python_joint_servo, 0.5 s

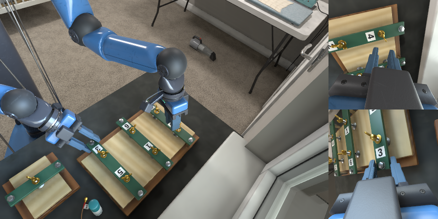R joints -37 4 90 5 -48 36, 502 123 912, 53 49 -69, 14 -85 -50, 33. L joints 14 26 83 0 -96 64, 616 354 978, 21 6 -98, 96 -21 20, 24. Torso joints 776. Base. Camera 823 53 1521, -39 46 -80, 62 77 14
right.servo_j([-0.647, 0.066, 1.574, 0.095, -0.834, 0.635])
right.gripper.move(0.033)
left.servo_j([0.251, 0.452, 1.443, -0.005, -1.672, 1.109])
left.gripper.move(0.024)
torso.move(0.776)
base.move(0.000, 0.000, 0.000)

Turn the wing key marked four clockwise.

right.servo_j([-0.649, 0.068, 1.572, 0.089, -0.837, 0.637])
right.gripper.move(0.024)
left.servo_j([0.308, 0.465, 1.327, 0.006, -1.533, 1.700])
